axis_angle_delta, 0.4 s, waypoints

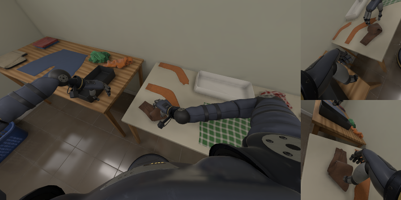R 421 -134 887, 23 7 -97, 91 35 24, 60, tips 15 10 125, 21 84 125, 4 84 126, -13 85 121, -28 88 110. L 541 190 977, -1 0 -100, -39 92 0, 50, tips 15 -14 124, 21 -79 126, 4 -79 125, -13 -79 122, -28 -82 109. Base. Head -12 55. Camera 120 -15 1468, 56 -12 -82, -21 -98 0

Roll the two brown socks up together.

right position: -1.1 -0.5 -3.6; rotation: 0.34 -0.88 -0.34 15.0; gripper: 6.6; thumb: 0.0 -0.4 0.0; index: 0.0 0.2 0.0; middle: 0.0 0.3 0.0; ring: 0.1 0.3 0.0; little: 0.0 0.2 -0.1
left position: 0.0 0.0 0.0; gripper: 5.0; thumb: 0.0 0.0 0.0; index: 0.0 0.0 0.0; middle: 0.0 0.0 0.0; little: 0.0 0.0 0.0
base: 0.0 0.0 0.0
